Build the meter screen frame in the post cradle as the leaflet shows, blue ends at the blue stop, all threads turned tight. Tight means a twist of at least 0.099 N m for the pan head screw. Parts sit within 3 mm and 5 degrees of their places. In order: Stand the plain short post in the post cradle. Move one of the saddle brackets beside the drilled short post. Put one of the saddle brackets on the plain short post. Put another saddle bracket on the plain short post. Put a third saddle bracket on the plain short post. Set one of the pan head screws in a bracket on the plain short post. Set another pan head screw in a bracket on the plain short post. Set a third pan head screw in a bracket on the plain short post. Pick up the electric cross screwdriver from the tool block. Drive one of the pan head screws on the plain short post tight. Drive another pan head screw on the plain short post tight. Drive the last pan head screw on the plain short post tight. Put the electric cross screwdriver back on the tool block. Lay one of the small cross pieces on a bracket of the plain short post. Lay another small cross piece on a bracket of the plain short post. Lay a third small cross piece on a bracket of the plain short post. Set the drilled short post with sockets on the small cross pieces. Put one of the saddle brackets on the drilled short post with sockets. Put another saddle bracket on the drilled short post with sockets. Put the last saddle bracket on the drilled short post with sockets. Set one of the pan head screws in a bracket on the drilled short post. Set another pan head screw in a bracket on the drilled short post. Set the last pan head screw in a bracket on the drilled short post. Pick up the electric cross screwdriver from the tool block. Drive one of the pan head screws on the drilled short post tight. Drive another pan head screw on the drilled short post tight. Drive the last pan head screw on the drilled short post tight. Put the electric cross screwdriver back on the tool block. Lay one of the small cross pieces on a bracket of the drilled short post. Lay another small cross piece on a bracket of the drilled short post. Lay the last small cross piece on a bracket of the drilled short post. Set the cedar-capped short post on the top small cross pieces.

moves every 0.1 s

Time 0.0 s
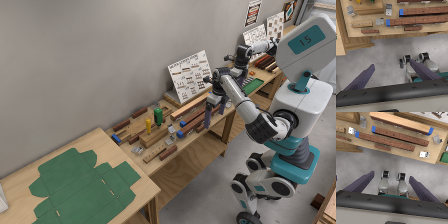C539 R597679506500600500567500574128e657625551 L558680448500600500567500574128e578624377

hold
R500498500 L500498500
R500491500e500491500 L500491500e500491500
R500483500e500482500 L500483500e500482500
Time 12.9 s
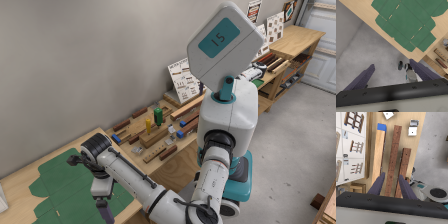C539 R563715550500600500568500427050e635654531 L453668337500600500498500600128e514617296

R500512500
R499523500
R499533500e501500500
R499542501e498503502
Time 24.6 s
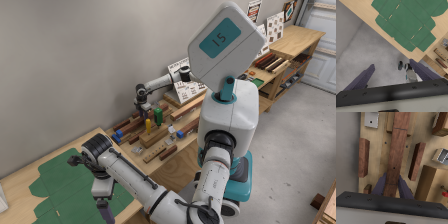C539 R456747520499600500569501428038e527660533 L454668337500600500498500600128e514617296

R503511499500499499500
R503505499
R503493499
R503480500501499499500
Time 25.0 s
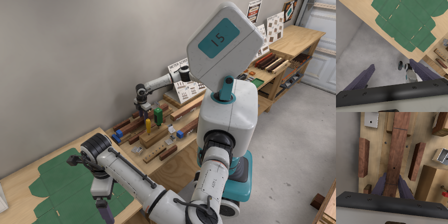C539 R456747520499600500569500428038e528659534 L453668337500600500498500600128e514617296

R504469500502499497500
R503469500504499496500
R501479500503500497500
R500487501
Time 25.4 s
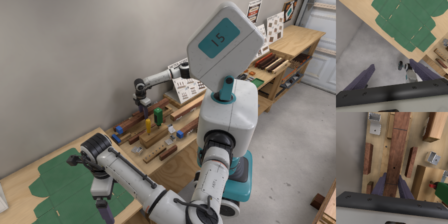C539 R457737520503600503570500429038e527654535 L453668337500600500498500600128e514617296

R500492501
R501495501
R500497500
R500497500
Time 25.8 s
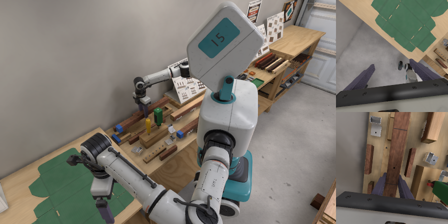C539 R457734521503600504570500428038e527653535 L453668337500600500498500600128e514617296

hold
hold
hold
R500503500501500499500
R499508499
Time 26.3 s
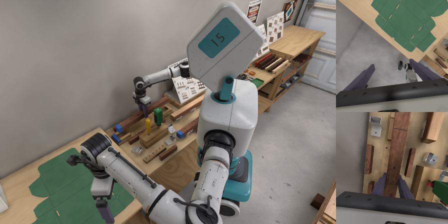C539 R457734521504600504570500428038e527653534 L453668337500600500498500600128e514617296

R499517499501500499500
R499523500501500499500
R500522499501500499500
R500517499
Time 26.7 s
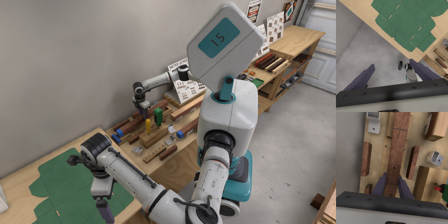C539 R457743521506600505570500428038e524657531 L453668337500600500498500600128e514617296

R500513500
R501511501
R500508500
R498504498
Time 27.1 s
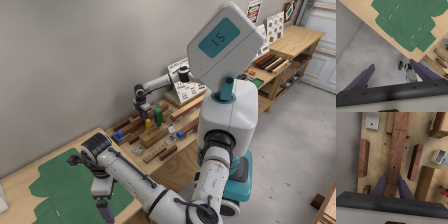C539 R456747520504600503570499428037e525660531 L453668337500600500498500600128e514617296

hold
R499504498
R500507499501500499500
R500509499500500500500
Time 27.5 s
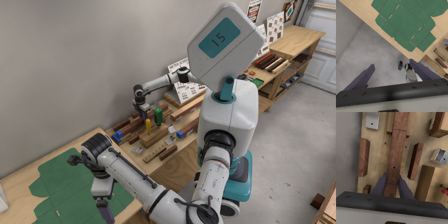C539 R456747520504600503570499428038e524660530 L454668337500600500498500600128e514617296

R501513500500500501500
R501517500499500502500
R501520500499500503500
R501523500499500502500
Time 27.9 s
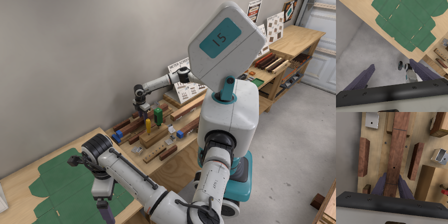C539 R456747520503600502570499428037e525660531 L454668336500600500498500600128e514617296

hold
hold
hold
R502518500
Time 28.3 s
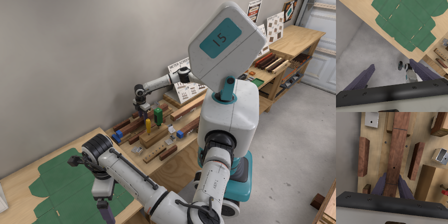C539 R456747520502600501570499428038e525660531 L454668336500600500498500600128e514617296

R502512501
R502500500
R502487501e504490506
R503475501503500499500e500483504
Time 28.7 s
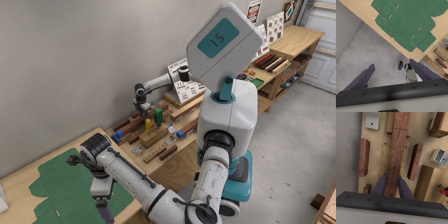C539 R456744520502600502570500428038e526659533 L453668337500600500498500600128e514617296

R501470501503500497500e496481499
R501478500502500497500e496488498
R501486501501500498500
R501492501501500499500
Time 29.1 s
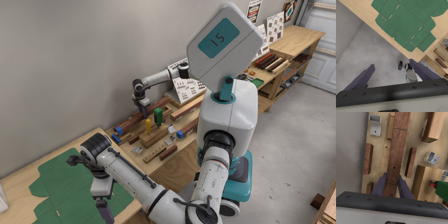C539 R457737520505600505570500428038e525653533 L453668337500600500498500600128e514617296

R500495500
R500497500
R500497500
hold
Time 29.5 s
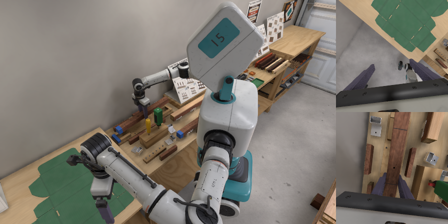C539 R457735521506600506570500428038e525653533 L453668337500600500498500600128e514617296

hold
R500499500
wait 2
R501503500
R501508501
R501515501
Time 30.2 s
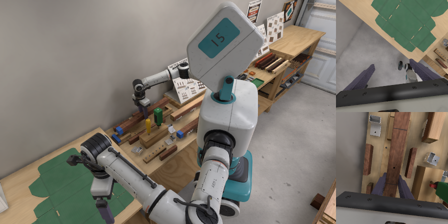C539 R457737521506600505570500428038e525654533 L453668337500600500498500600128e514617296

R501520501
R501520501
R500516500
R500512499
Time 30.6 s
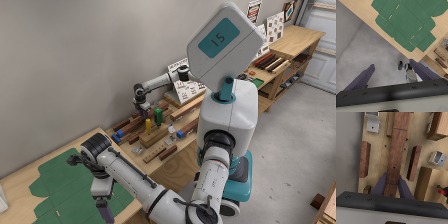C539 R457746521505600505570500428038e525658532 L453668337500600500498500600128e514617296

R501510500
R499506499
R498504497
R498505497
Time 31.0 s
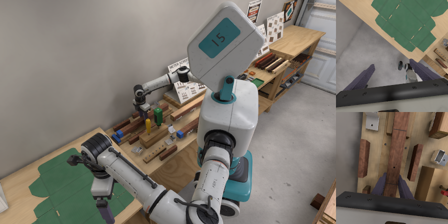C539 R456747520505600504570500428038e524659531 L453668337500600500498500600128e514617296

R500504499501500499500
R500507500500500500500
R500510500499500501500
R500513500499500502500
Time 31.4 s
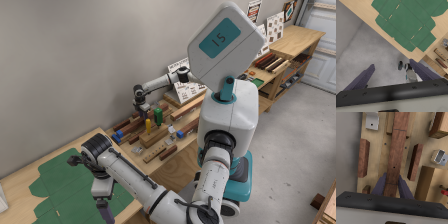C539 R456747520505600504570499428038e524659530 L454668336500600500498500600128e514617296

R501517500498500503500
R501520500498500503500
R502522500
hold
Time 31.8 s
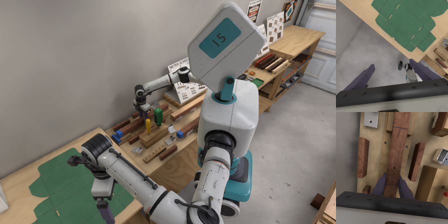C539 R456749520502600500570499428038e525660531 L454668336500600500498500600128e514617296

hold
R503517501
R503516501
R503515501
R503511501
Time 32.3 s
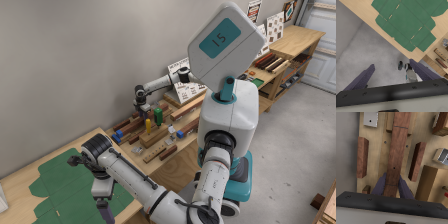C539 R456749520502600500569499428038e525660531 L454668336500600500498500600128e514617296

R503505501
R503493501
R503480501
R502470501502500499500
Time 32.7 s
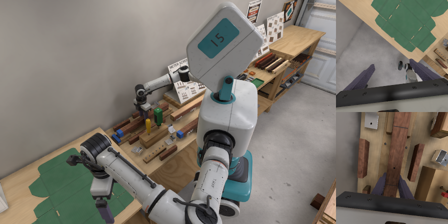C539 R457746521502600502570500428038e527658533 L453668337500600500498500600128e514617296

R502471501503500497500
R501479501
R501486501501500498500
R501491501501500499500
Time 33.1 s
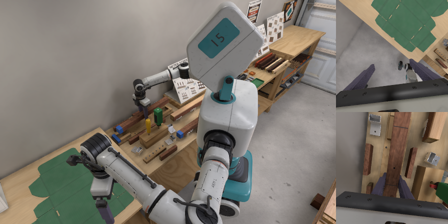C539 R457737521505600505570500428038e526654533 L453668337500600500498500600128e514617296

R500495500
hold
R500498500
R500498500
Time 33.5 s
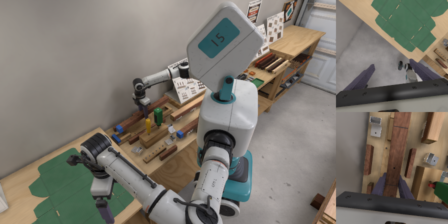C539 R457735521505600505570500429038e526653533 L453668337500600500498500600128e514617296

R500498500
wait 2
R500503500
R500508499501500499500
R500516498502500498500
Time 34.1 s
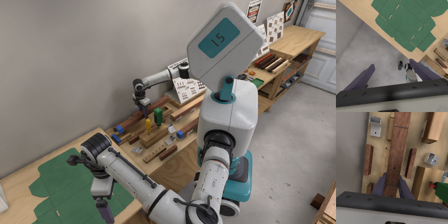C539 R457737521506600506570500428038e525654533 L453668337500600500498500600128e514617296

R500522498502500498500
R500522499
R500518500
R500514500
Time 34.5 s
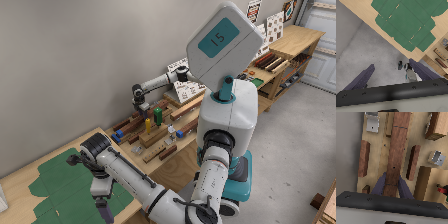C539 R457745520508599507570500428038e523658530 L453668337500600500498500600128e514617296

R500512501
R499507499
R498503497
hold
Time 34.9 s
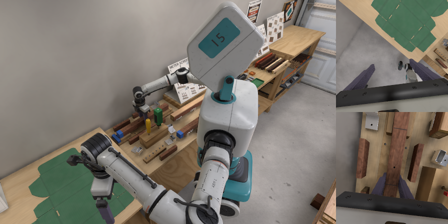C539 R457749520507600506570500429038e522660529 L453668337500600500498500600128e514617296

R500503498
R500505498500500500500
R500508498499500501500
R500512499498500502500
R500515499497500503500
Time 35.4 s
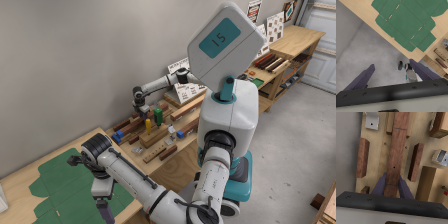C539 R456749520506600506570500429038e523660529 L454668337500600500498500600128e514617296

R500519499
R501521499
hold
R502517500500500501500
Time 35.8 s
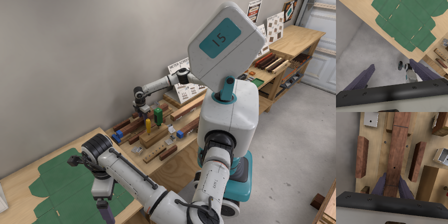C539 R456751520504600504570500428037e523661529 L454668336500600500498500600128e514617296

R503516500500500501490
R503516500500500500490
R503515500501500500490
hold
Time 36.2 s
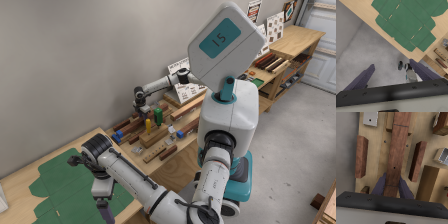C539 R456751520503600503570500428038e524661530 L454668336500600500498500600128e514617296

hold
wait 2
R503511500
R503505500
R503493500
